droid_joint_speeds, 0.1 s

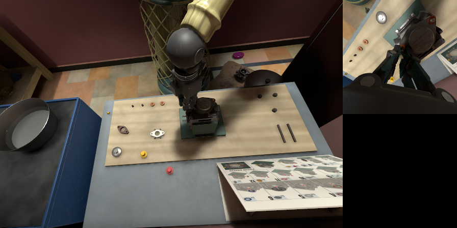R joints 114 -6 -59 109 73 -57 15, 581 -609 181, 0 0 -100, 96 -27 0, 11. Torso joints 744. Camera 785 -843 670, -39 29 -87, 74 67 -10

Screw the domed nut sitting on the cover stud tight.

[0.00, -0.01, -0.02, 0.01, 0.01, -0.02, 0.24, 0.93, 0.000]
